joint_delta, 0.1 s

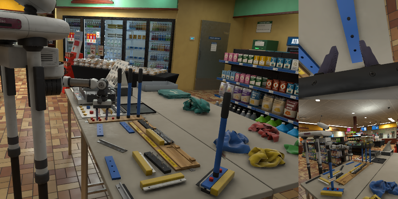R joints -76 84 95 126 97 90 75, 619 85 84, 0 -1 -100, -82 57 0, 47. Torso joints 673. Base. Camera -286 -1088 583, 73 64 -24, 66 -74 6

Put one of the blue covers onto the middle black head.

R486496511510510495508500 T501 B500500500
